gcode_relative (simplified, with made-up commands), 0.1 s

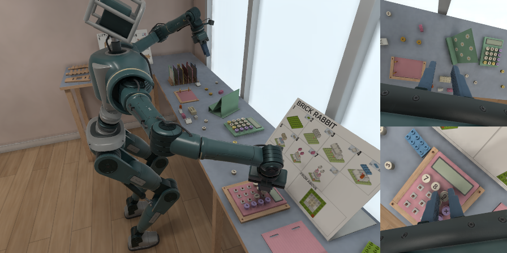R 422 -598 62, 23 28 -93, 79 -61 0, 18. L 494 157 314, 33 -6 -94, -6 -100 4, 31. Base. Camera 13 -1092 715, 24 80 -55, 95 -31 -3

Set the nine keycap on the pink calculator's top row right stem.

T1 G91 G1 X0.2 Y0.4 Z-2.6 A0.0 B0.0 C0.0 S13.0
